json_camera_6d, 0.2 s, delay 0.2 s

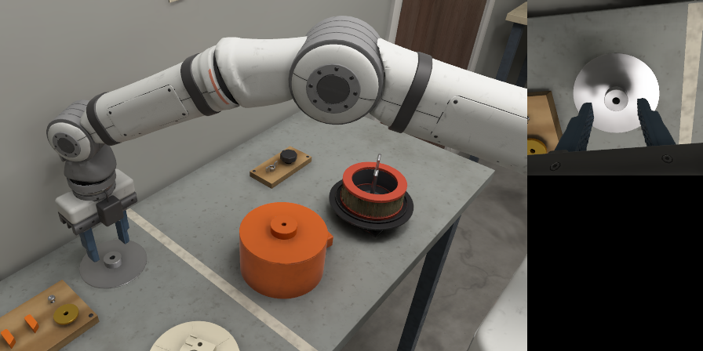R -261 116 813, -2 80 60, 68 -43 60, 48. Base. Camera 632, 1 -80 -60
{"arm": {"position": [-0.261, 0.116, 0.813], "rotation": [-0.736, -0.420, 0.531, 0.677, -0.432, 0.597], "gripper": 0.048}, "base": [0.000, 0.000, 0.000]}

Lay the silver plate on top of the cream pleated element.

{"arm": {"position": [-0.260, 0.136, 0.829], "rotation": [-0.736, -0.421, 0.530, 0.676, -0.433, 0.596], "gripper": 0.048}, "base": [0.000, 0.000, 0.000]}
